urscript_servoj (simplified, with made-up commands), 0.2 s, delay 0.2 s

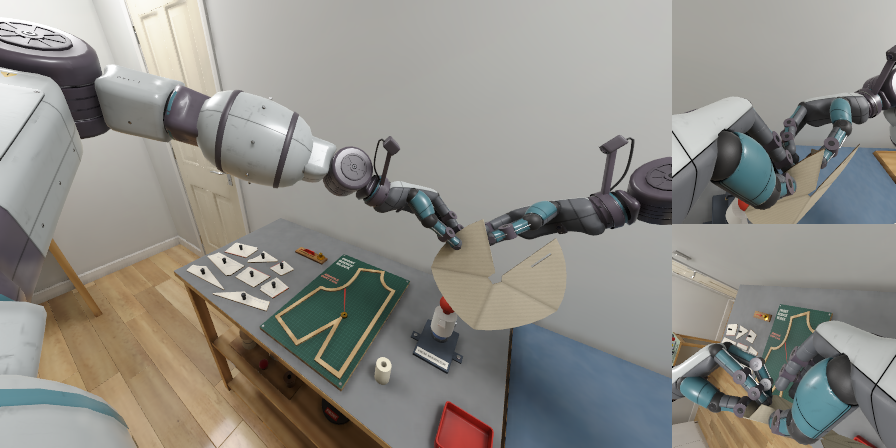R joints 107 37 -71 87 128 -72 55, 695 35 406, -74 62 -26, 63 48 -61, 27, tips 21 33 154, 30 80 155, 6 80 155. L joints -18 126 38 119 141 -12 39, 664 87 399, -16 -82 -55, -99 10 13, 0, tips 22 -47 153, 31 -64 155, 7 -63 152. Torso joints 463. Base. Camera 199 52 650, 72 50 -48, 57 -82 0
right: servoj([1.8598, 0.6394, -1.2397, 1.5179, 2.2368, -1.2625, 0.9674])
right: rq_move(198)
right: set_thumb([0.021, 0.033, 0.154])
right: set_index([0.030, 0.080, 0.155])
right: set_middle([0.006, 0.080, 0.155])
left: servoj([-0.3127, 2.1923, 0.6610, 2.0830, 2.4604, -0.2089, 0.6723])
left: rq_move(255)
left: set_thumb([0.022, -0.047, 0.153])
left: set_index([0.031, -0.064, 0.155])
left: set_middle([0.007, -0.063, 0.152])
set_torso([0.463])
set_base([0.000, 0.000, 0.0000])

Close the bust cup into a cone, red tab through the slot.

right: servoj([1.8718, 0.6673, -1.2273, 1.5020, 2.2085, -1.2701, 0.9554])
right: rq_move(213)
right: set_thumb([0.022, 0.040, 0.153])
right: set_middle([0.005, 0.080, 0.154])
left: servoj([-0.3130, 2.1933, 0.6625, 2.0849, 2.4606, -0.2073, 0.6723])
left: rq_move(254)
left: set_thumb([0.025, -0.068, 0.145])
left: set_index([0.029, -0.049, 0.149])
left: set_middle([0.007, -0.058, 0.149])
